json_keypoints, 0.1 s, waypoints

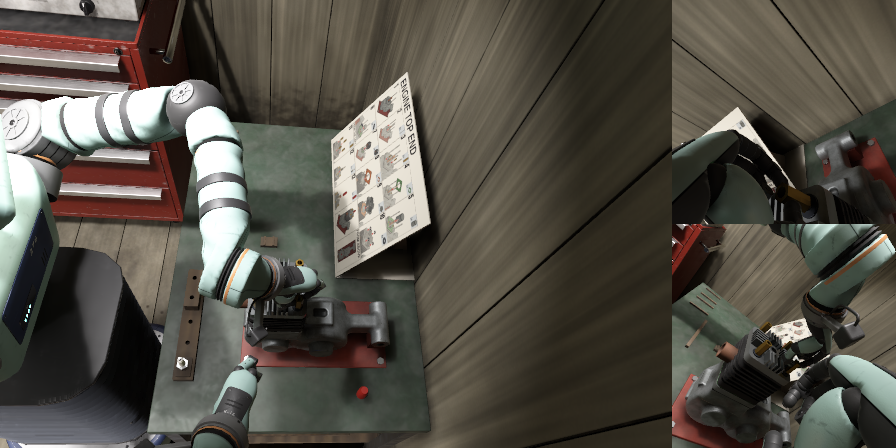R 475 -185 1081, 7 20 -98, 36 91 21, 14, tips 14 20 91, 14 58 92, 6 36 62. L 554 -29 1046, 4 2 -100, -89 -45 -5, 6, tips 14 -26 91, 15 -52 92, 5 -37 62. Base. Camera 512 -331 1797, 12 51 -85, 99 -2 13
{"right": {"points": [465.9, -209.0, 1198.6, 468.7, -200.9, 1077.7, 481.1, -169.9, 1084.9], "thumb": [14.0, 20.4, 90.8], "index": [14.5, 58.2, 91.8], "middle": [5.6, 36.3, 62.0]}, "left": {"points": [549.2, -31.3, 1166.0, 542.7, -35.1, 1045.5, 566.0, -23.3, 1046.8], "thumb": [14.4, -25.6, 90.8], "index": [14.8, -51.9, 91.8], "middle": [5.4, -36.7, 62.2]}, "base": [0.0, 0.0, 0.000]}

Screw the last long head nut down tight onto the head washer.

{"right": {"points": [466.3, -208.1, 1198.7, 469.0, -200.6, 1077.8, 481.5, -169.7, 1084.7], "thumb": [14.3, 19.9, 90.7], "index": [14.5, 58.2, 91.7], "middle": [5.6, 36.2, 62.0]}, "left": {"points": [550.4, -35.3, 1167.2, 546.1, -41.9, 1046.7, 559.2, -18.1, 1048.0], "thumb": [14.4, -22.2, 90.6], "index": [15.3, -45.4, 91.7], "middle": [5.4, -36.4, 61.7]}, "base": [0.1, -0.2, 0.000]}
